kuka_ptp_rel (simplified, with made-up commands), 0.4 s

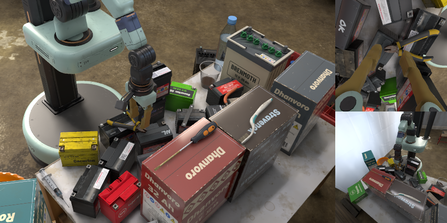R joints 0 43 100 -1 38 97, 375 -4 152, -1 -2 -100, -100 10 1, 36. Torso joints 349. Camera 898 -480 915, -46 52 -72, 70 71 7

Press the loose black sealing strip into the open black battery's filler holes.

PTP_REL {A1 -15.36, A2 9.95, A3 -20.42, A4 -0.28, A5 10.31, A6 -4.05}
